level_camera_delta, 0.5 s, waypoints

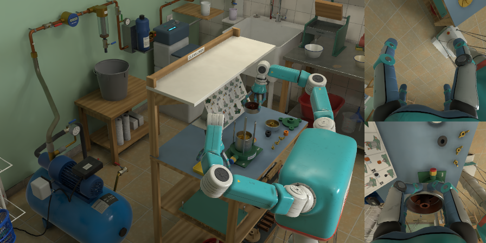R 416 1254 2098, -10 99 -11, 10 -10 -99, 68, tips 0 -16 120, 14 0 122, 0 66 124, -70 0 123. L 134 1174 1463, 0 100 0, 47 0 88, 126, tips 0 73 123, 73 0 123, 0 -73 123, -73 0 123. Base. Camera 1486, 0 55 84, 100 0 0

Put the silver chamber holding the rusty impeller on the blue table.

R500608546499540502485t500501500i479504487m497471503r531505504 L500500500500500500500 B500500500
